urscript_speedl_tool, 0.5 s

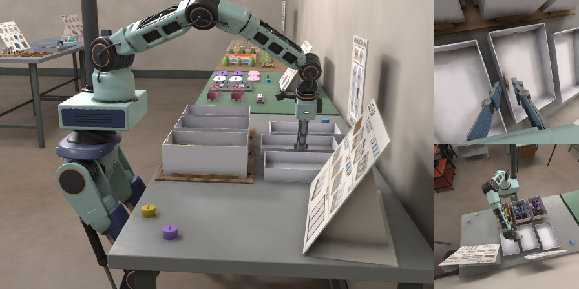R 279 464 1567, 2 93 36, 8 -36 93, 30. Base. Camera 524, 0 29 96, 100 0 0

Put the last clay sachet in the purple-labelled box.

speedl(in_tool([0.000, 0.000, 0.000, 0.01, 0.00, -0.01]), a=5)
rq_move(244)
set_base([0.000, 0.000, 0.000])
